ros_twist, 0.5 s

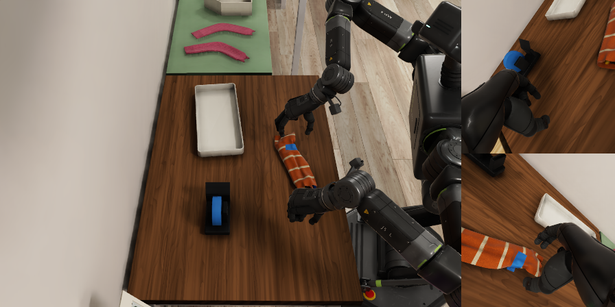R 442 15 87, 0 0 -100, 98 21 0, 64, tips 15 8 124, 24 86 125, 7 86 125, -10 41 66, -22 39 60. L 386 344 103, 0 0 -100, -97 26 0, 20, tips 15 -22 124, 15 -71 125, 6 -43 75, -10 -40 66, -21 -39 60. Base. Camera 421 1033 1078, 15 -66 -74, -98 -21 -1

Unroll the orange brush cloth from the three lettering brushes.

right_twist: {linear: {x: 0.002, y: -0.001, z: 0.002}, angular: {x: 0.00, y: 0.00, z: 0.00}}
right_gripper: {position: 0.064}
right_thumb: {thumb_x: 0.000, thumb_y: 0.000, thumb_z: 0.000}
right_index: {index_x: 0.000, index_y: 0.000, index_z: 0.000}
right_middle: {middle_x: 0.000, middle_y: 0.000, middle_z: 0.000}
right_ring: {ring_x: 0.000, ring_y: 0.000, ring_z: 0.000}
right_little: {little_x: 0.000, little_y: 0.000, little_z: 0.000}
left_twist: {linear: {x: -0.004, y: -0.024, z: -0.013}, angular: {x: 0.00, y: -0.18, z: -0.21}}
left_gripper: {position: 0.020}
left_thumb: {thumb_x: 0.000, thumb_y: 0.000, thumb_z: 0.000}
left_index: {index_x: 0.000, index_y: 0.000, index_z: 0.000}
left_middle: {middle_x: 0.000, middle_y: 0.000, middle_z: 0.000}
left_ring: {ring_x: 0.000, ring_y: 0.000, ring_z: 0.000}
left_little: {little_x: 0.000, little_y: 0.000, little_z: 0.000}
cmd_vel: {linear: {x: 0.000, y: 0.000}, angular: {z: 0.000}}
